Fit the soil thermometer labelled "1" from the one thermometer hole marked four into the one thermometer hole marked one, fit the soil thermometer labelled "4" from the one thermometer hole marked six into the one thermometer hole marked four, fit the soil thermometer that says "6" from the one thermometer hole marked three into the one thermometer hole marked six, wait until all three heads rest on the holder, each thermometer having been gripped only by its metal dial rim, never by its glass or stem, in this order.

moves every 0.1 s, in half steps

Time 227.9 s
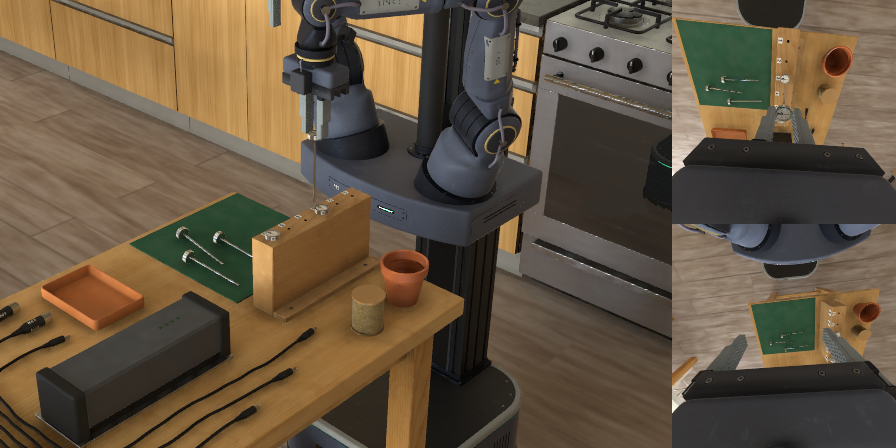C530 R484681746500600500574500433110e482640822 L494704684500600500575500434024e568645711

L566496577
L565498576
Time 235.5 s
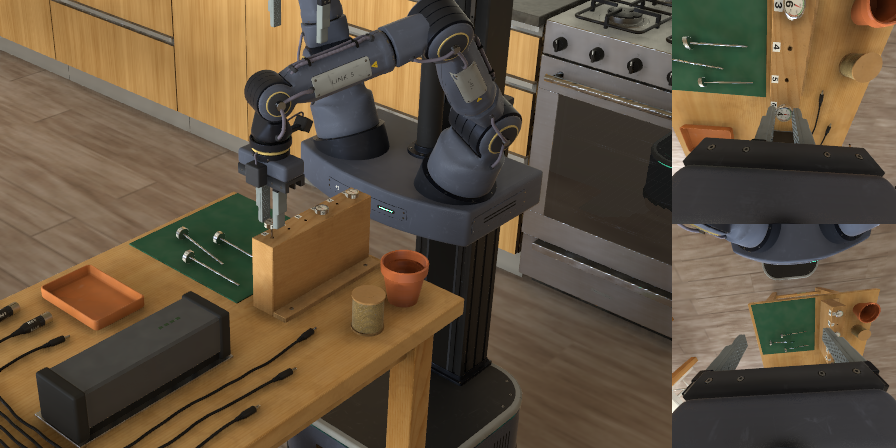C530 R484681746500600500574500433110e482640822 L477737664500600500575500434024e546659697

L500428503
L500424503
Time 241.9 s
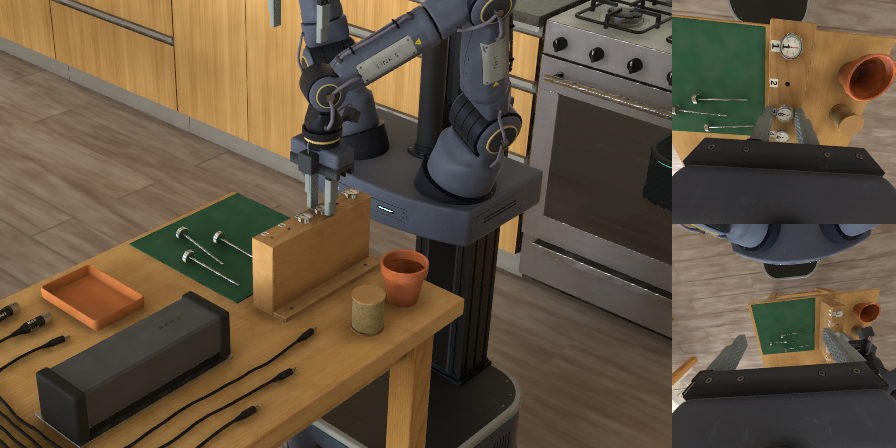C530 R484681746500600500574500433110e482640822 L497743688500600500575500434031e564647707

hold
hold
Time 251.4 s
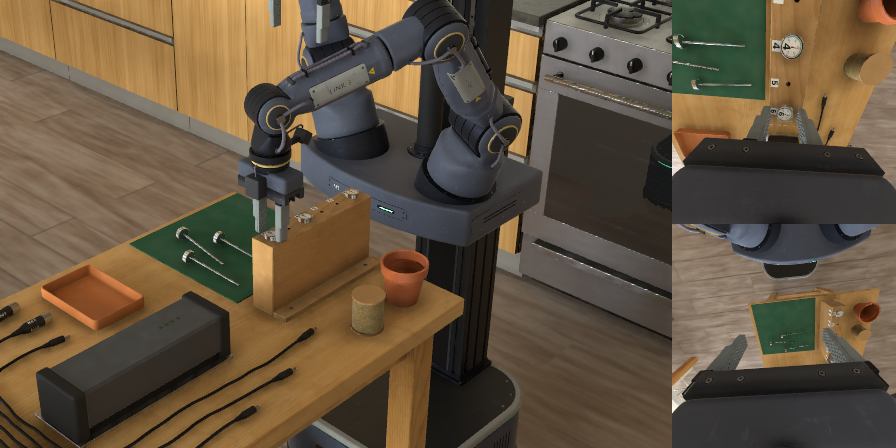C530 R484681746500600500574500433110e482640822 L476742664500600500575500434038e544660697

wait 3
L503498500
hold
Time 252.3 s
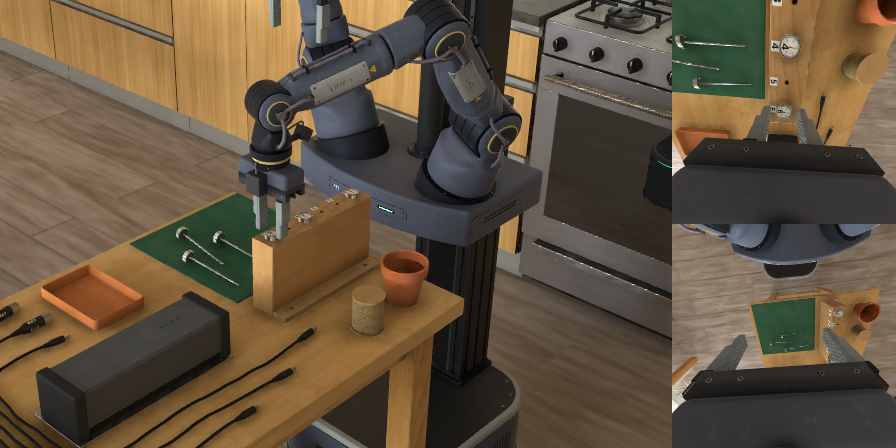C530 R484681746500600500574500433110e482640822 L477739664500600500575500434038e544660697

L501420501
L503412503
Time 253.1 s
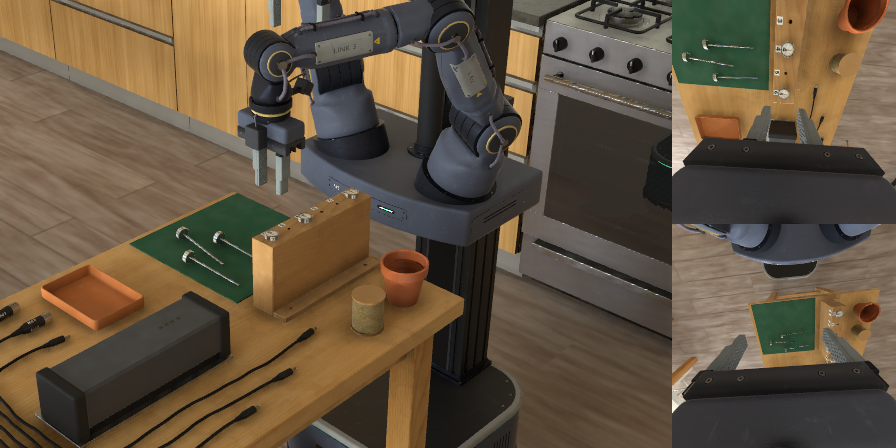C530 R484681746500600500574500433110e482640822 L477720664500600500575500434038e546656700

hold
hold
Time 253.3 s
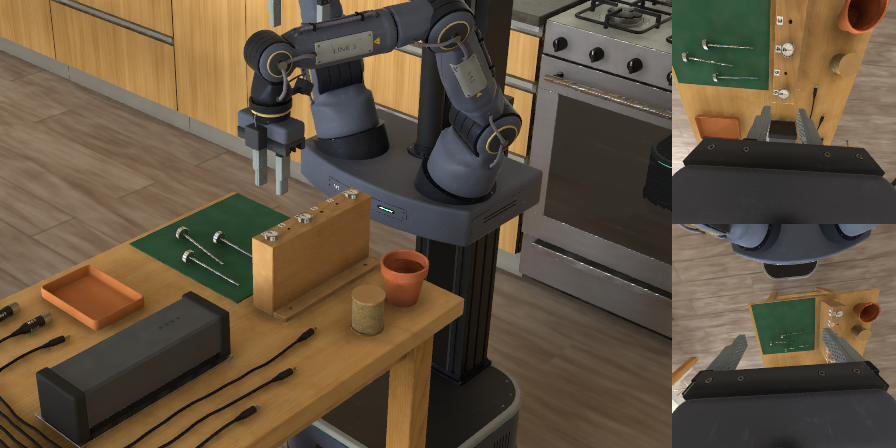C530 R484681746500600500574500433110e482640822 L477720664500600500575500434038e546656700

hold
hold
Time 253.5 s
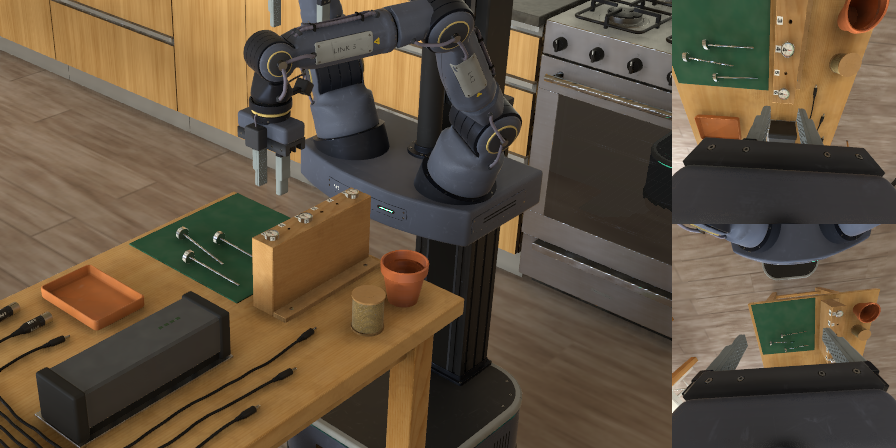C530 R484681746500600500574500433110e482640822 L477720664500600500575500434038e546656700

hold
hold
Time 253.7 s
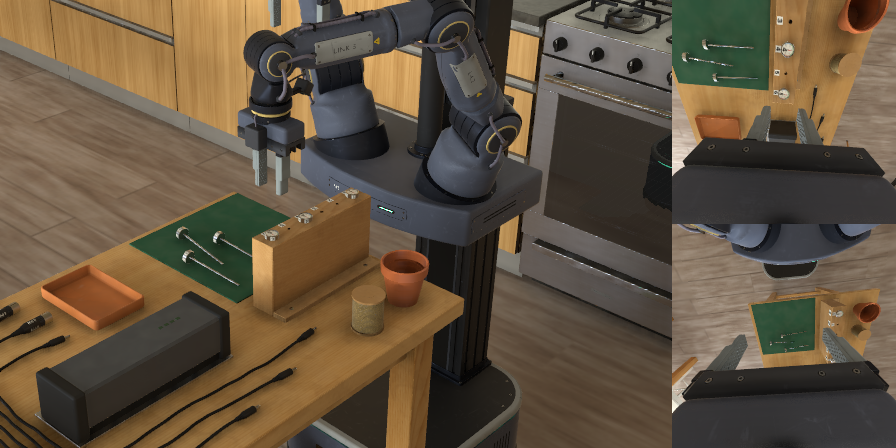C530 R484681746500600500574500433110e482640822 L477720664500600500575500434038e546656700

hold
hold
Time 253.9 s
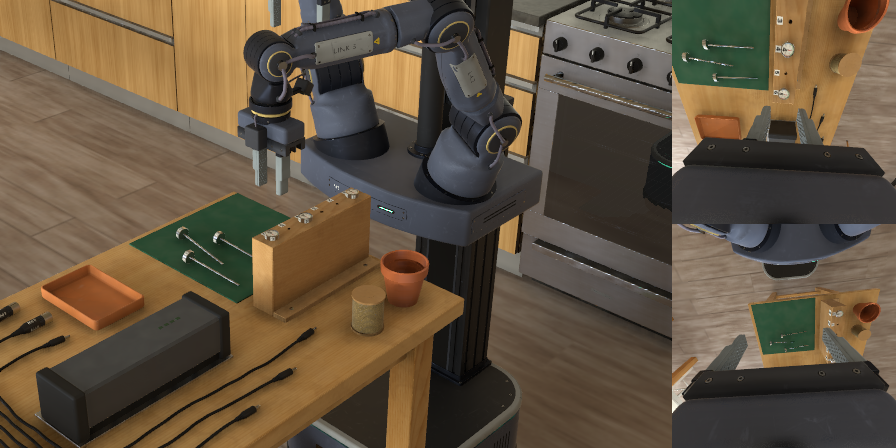C530 R484681746500600500574500433110e482640822 L477720664500600500575500434038e546656700

hold
hold
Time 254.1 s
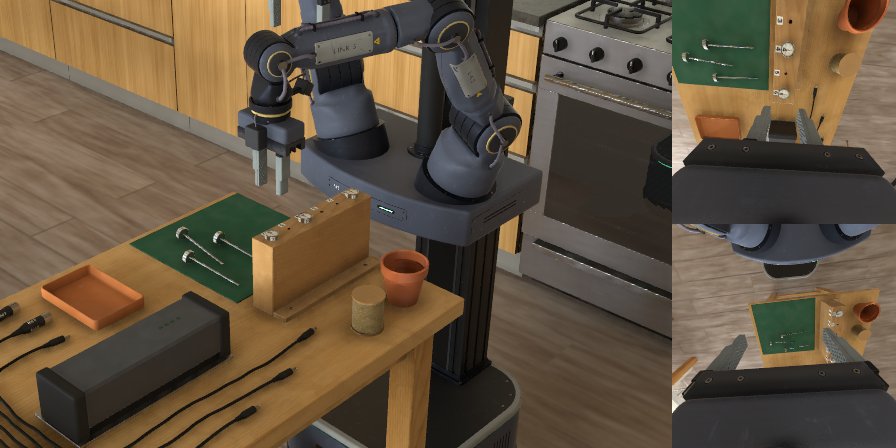C530 R484681746500600500574500433110e482640822 L477720664500600500575500434038e546656700

hold
hold
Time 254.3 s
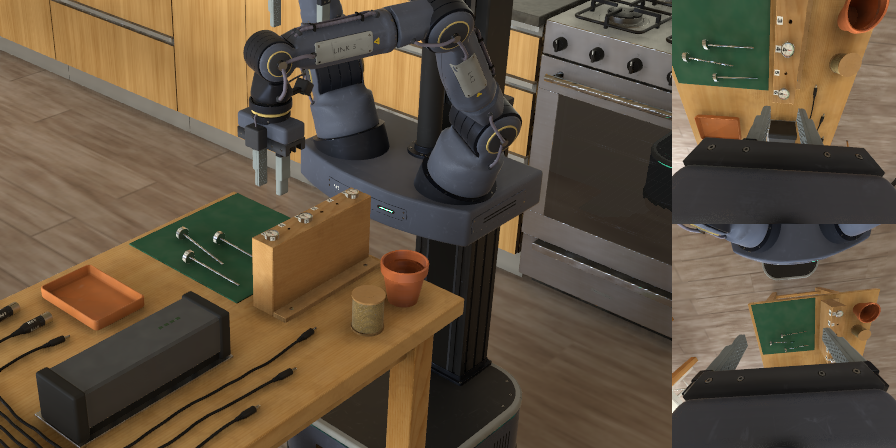C530 R484681746500600500574500433110e482640822 L477720664500600500575500434038e546656700

done
